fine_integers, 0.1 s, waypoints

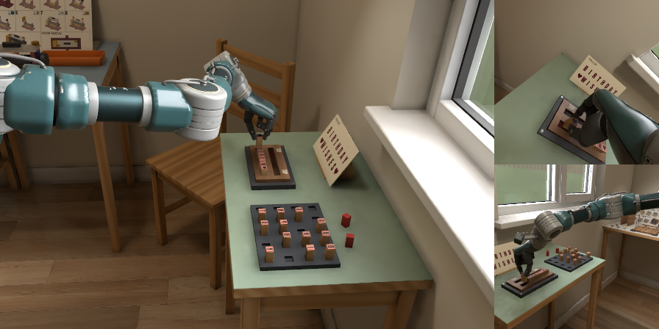R 711 -134 73, 0 0 -100, 77 -64 0, 4, tips 15 33 124, 16 59 125, 7 45 62, -10 43 55, -22 42 51. Base. Camera -125 -894 687, 61 59 -53, 71 -71 3
71131,-13375,7326,-28424,-13324,-7,436,1515,3279,12367,1569,5931,12491,672,4498,6234,-973,4340,5542,-2206,4214,5083,0,0,0

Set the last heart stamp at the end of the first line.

70996,-13511,6727,-28441,-13350,-129,0,1588,3993,12160,1650,5204,12270,664,4446,6300,-983,4365,5526,-2143,4120,5152,-14,29,1
